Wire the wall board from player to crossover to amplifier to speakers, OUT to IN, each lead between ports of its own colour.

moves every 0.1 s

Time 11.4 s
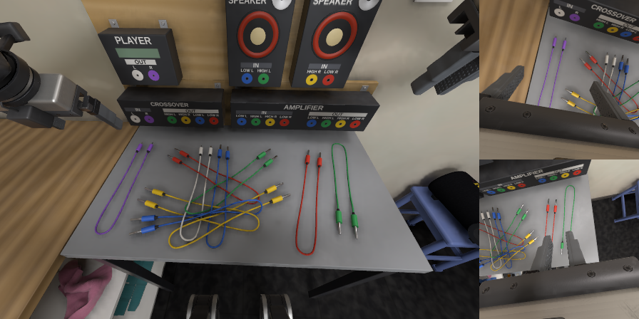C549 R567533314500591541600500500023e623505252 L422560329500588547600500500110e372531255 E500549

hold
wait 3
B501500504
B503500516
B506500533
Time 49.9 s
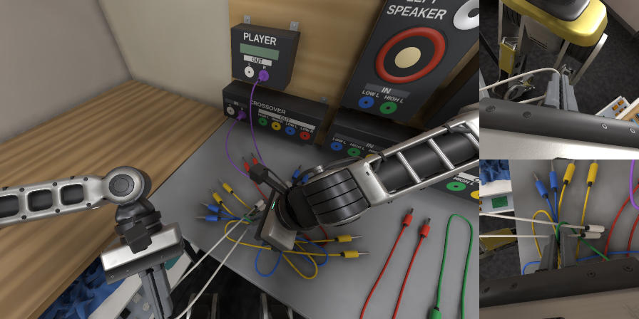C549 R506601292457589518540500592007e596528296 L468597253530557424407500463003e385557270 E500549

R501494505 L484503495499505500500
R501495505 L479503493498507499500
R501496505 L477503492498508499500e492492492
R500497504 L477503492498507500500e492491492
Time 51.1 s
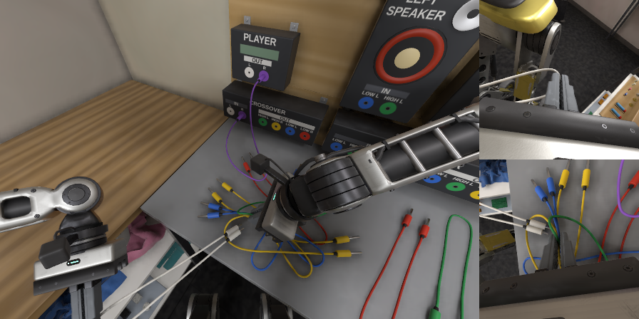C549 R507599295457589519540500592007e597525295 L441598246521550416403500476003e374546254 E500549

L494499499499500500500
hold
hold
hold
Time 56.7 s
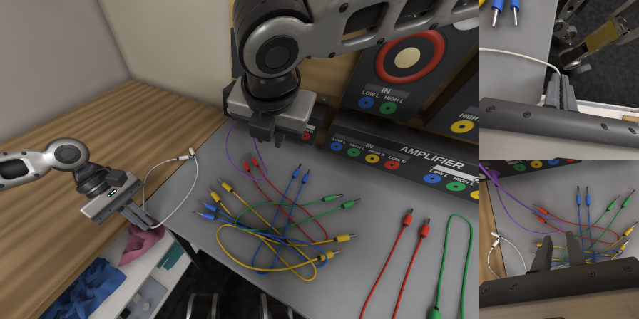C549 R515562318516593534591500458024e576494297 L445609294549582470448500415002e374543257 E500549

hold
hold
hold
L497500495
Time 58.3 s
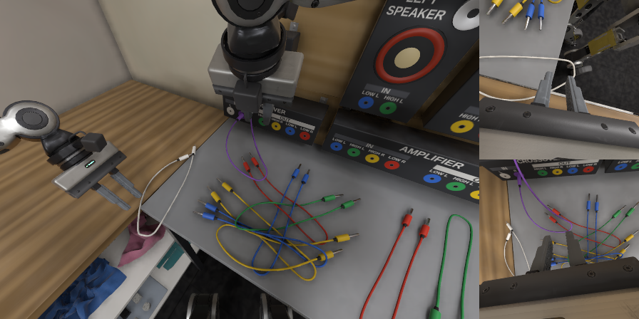C549 R506551324512592538595500470024e572491296 L441593304551583477460500409022e373538255 E500549

R468509529502483499500 L510494539501483503500
R470521528502481499500 L509499536501482503500
R471525526502481499500e482516511 L508500535501483503500
R471528526501481499500 L508501534501483503500
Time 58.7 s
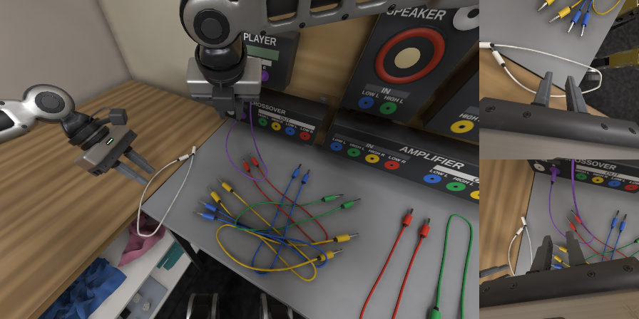C549 R493560336503591541600498497024e563497301 L444592320551586492484500401022e376540263 E500549

R470531526500481500500 L508502534501482502500
R469536524499484500500 L509504535500482502500
R469537520499488500500 L510504538500483503500
R476532511500493500500 L512507542500484503500
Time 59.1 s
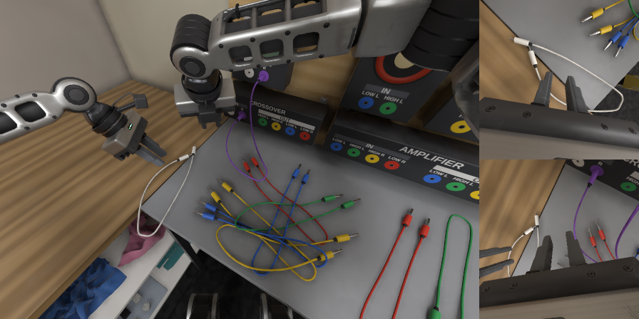C549 R480575345495592540598497518024e553508306 L448594335548587505510500401022e381543271 E500549

R485525503 L513510543500486502500e520504528
R493514499 L513512533500491502500
L510512521
L505508509
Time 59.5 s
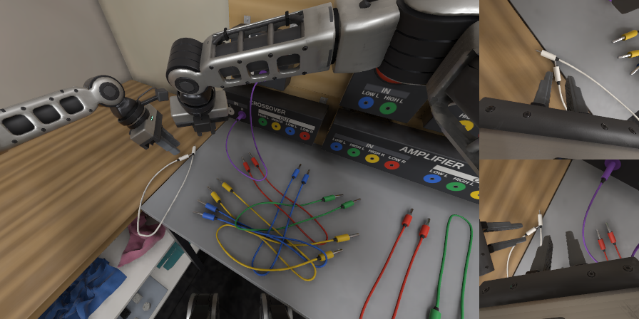C549 R478580345494591540598498519024e549513307 L453598348546588509521499402022e389545282 E500549

R500500500
hold
hold
L500502499500497500500
L501503499500493500500
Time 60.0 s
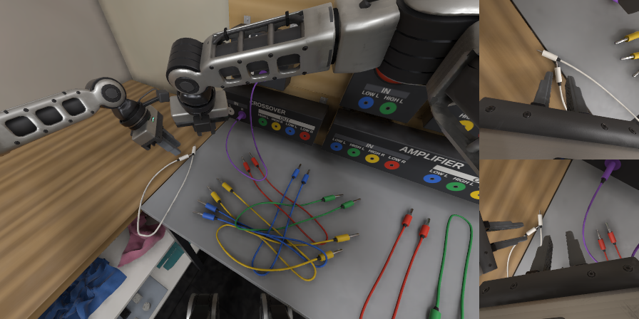C549 R477580345494591540598498519024e549513307 L453599348545588511524500403022e389546282 E500549

L501504499500489499500
L500503499501485499500
L500503499501484500500
L501503499500484500500
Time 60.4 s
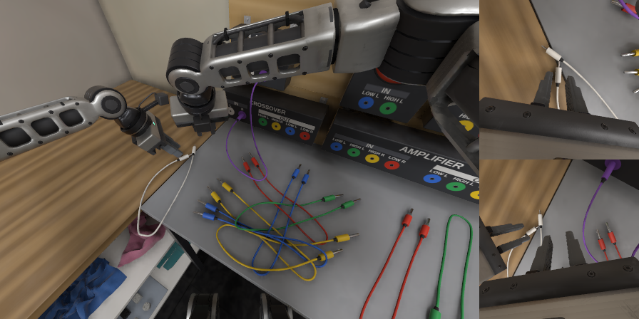C549 R478580345494591540598498519024e549513307 L454601348542588521545500411022e387546279 E500549

L501504499500487500500
L501505499500492500500
L502510500500496500500
L503516502
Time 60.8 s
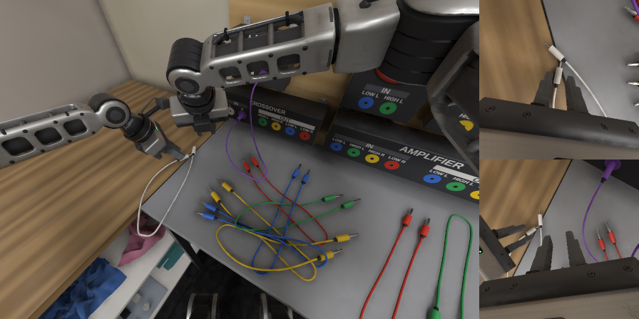C549 R478580345494591540598498519024e549513307 L454604348540588526554500416022e386547278 E500549

L502517502
L501513501
L501507501
R500499501 L501503500500500500477
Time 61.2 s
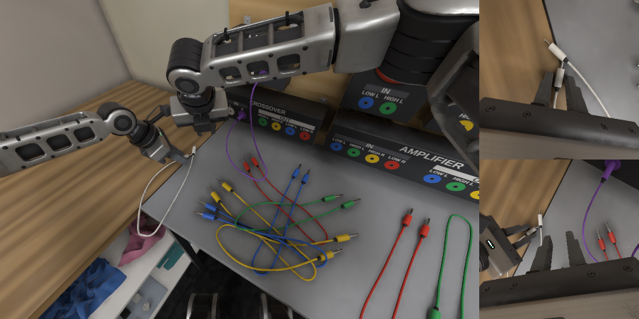C549 R478580345494591540598498519024e549513307 L455609348540588526554500416022e388549279 E500549

R500494506498501500500
R498489511495501500500 L499500501
R494492514490503499500 L497493503500500499500
R490499512486505498500 L493483505500501497500
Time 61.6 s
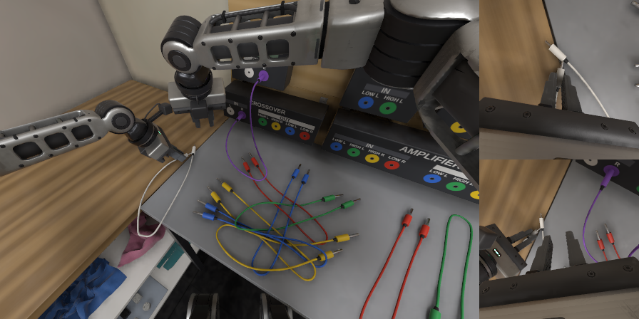C549 R476576350497595530599498516024e546514307 L454606349541588526554499416010e387549279 E500549

R488510506485506498500 L485472509499502493500
R488519501487506499500 L478466513499503488500
R486528501495507501500e475518496 L471470518498503486500
R485532503503508502500e483515496 L468478521498503486500
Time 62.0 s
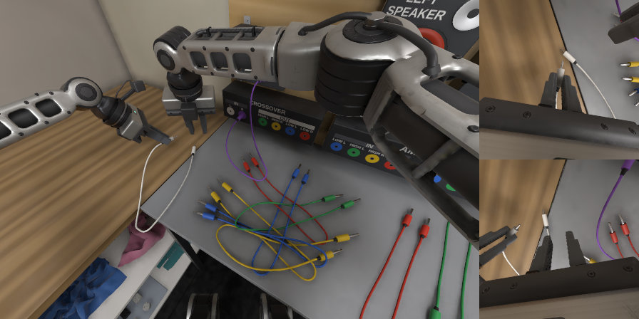C549 R470586351499599517600500506024e533522305 L444594355556580522550488414010e385546276 E500549

R486528504511505501500 L473485519499502491500
R489523504515502501500 L480490513500501496500
R491519504517500501500 L490494507
R491519505516500501500 L497499502
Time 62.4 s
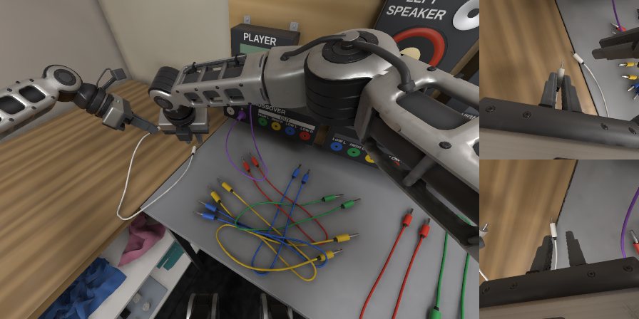C549 R465596353499592538600500503024e530525304 L437590360562576521547485413010e386546278 E500549

R490519504512500500500
R491516503507500500500
R495509502504500500500
hold
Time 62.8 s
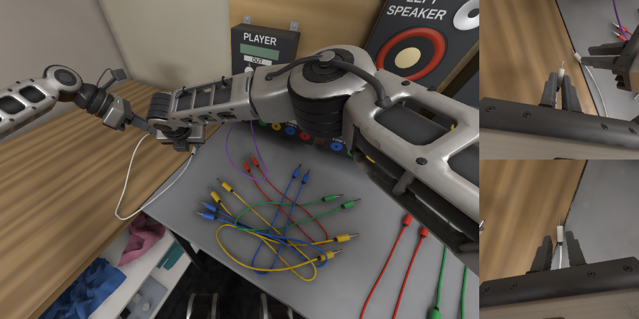C549 R462601354499588547600500503024e526529303 L437590360561576521548485413010e386546278 E500549

hold
hold
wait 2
R500500501500502500500
R500500501500504500500e499508499
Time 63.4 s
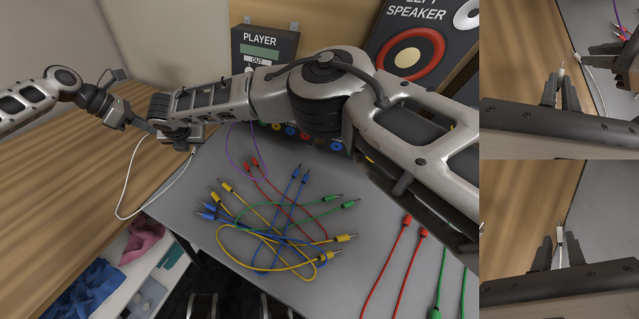C549 R462601354500588547600500501024e526529303 L436590360561576521548485413010e386546278 E500549

R500501500500507500500e497510498
R500501501500509500500
R499500501500508500500
R500501500500506500500
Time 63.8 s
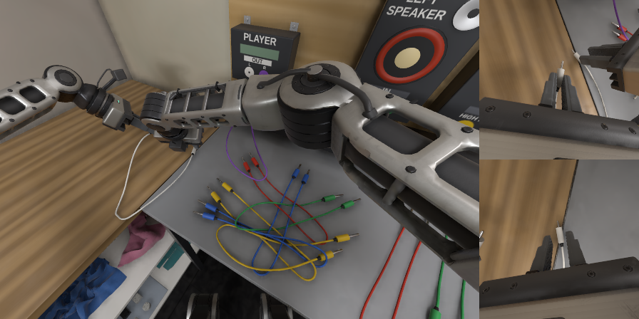C549 R462601355505588547599500489024e523532301 L437590360561576521548485413010e386546278 E500549

R501509501
R500516503500501500500
R500516504
R500513503
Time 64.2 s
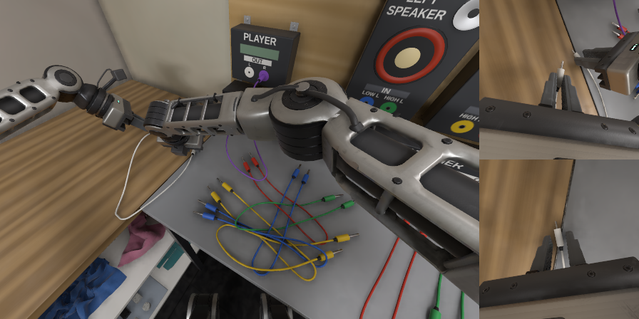C549 R463607356506588547599500488024e521536300 L437590360561576521548485413010e386546278 E500549

R500508501
hold
hold
R500501500500500500476
